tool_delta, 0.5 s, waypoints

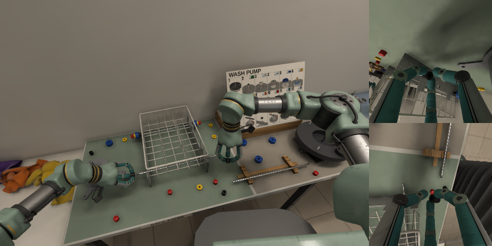R 163 584 409, 6 99 -15, -20 -14 -97, 16, tips 0 -15 147, 14 8 147, -14 8 147. L -245 663 380, 51 76 41, -85 53 6, 14, tips 0 14 145, 15 -7 146, -14 -6 145. Base. Camera 1571, -1 69 72, 100 2 0

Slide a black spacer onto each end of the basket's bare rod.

R495427543476468604485t500500500i492499497m508498497 L500500500500500500486t500500500i495501498m506501498 B500500500
